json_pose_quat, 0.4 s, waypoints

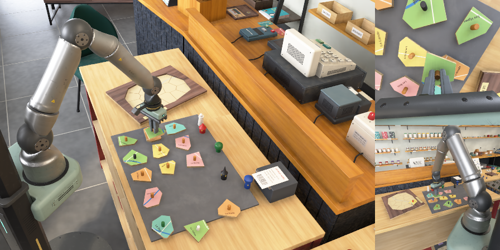R 448 -207 77, 0 0 -100, 19 98 0, 10. Base. Camera -535 -923 1134, 66 37 -65, 50 -87 1
{"arm": {"position": [0.448, -0.207, 0.077], "rotation": [0.001, 0.093, 0.996, 0.001], "gripper": 0.010}, "base": [0.000, 0.000, 0.000]}

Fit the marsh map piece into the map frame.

{"arm": {"position": [0.499, -0.140, 0.079], "rotation": [0.000, 0.316, 0.949, 0.000], "gripper": 0.000}}
